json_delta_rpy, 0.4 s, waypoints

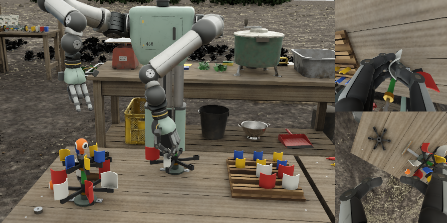R 554 -291 1132, -1 -1 -100, 81 59 -1, 36, tips 0 -27 129, 23 99 133, 0 26 131, -23 102 129. L 595 77 960, 4 25 -97, -19 -95 -25, 0, tips 0 8 144, 23 0 144, 0 -8 147, -23 -1 143. Base. Camera 1872 167 1550, -95 -7 -31, -8 100 1

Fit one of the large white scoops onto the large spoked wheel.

{"right": {"position": {"x": 0.2, "y": 0.0, "z": -0.3}, "thumb": {"thumb_x": 0.0, "thumb_y": -0.7, "thumb_z": 0.0}, "index": {"index_x": 0.0, "index_y": 3.4, "index_z": -3.4}, "middle": {"middle_x": 0.0, "middle_y": 0.6, "middle_z": -0.7}, "ring": {"ring_x": 0.0, "ring_y": -0.6, "ring_z": 0.8}}, "left": {"position": {"x": 0.1, "y": -0.9, "z": -10.9}, "thumb": {"thumb_x": 0.0, "thumb_y": -9.4, "thumb_z": -4.3}, "index": {"index_x": 0.0, "index_y": 2.5, "index_z": -1.4}, "middle": {"middle_x": 0.0, "middle_y": 15.6, "middle_z": -7.0}, "ring": {"ring_x": 0.0, "ring_y": 2.1, "ring_z": -1.0}}, "base": {"forward": 0.1, "left": 0.2, "turn_left": 0.0}}
